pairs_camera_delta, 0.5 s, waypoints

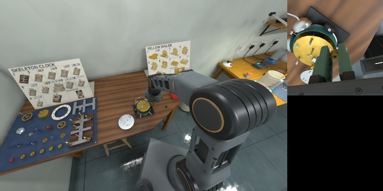R 60 39 646, -1 61 79, 90 35 -26, 14. Base. Head 17 52. Camera 643, 0 -61 -79

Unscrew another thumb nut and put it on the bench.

position x=+49 y=+1 z=+38 rotation rx=-0.5 ry=+41.1 rz=+52.9 grip=-14 | base forward=+0 left=+0 turn_left=+0.0
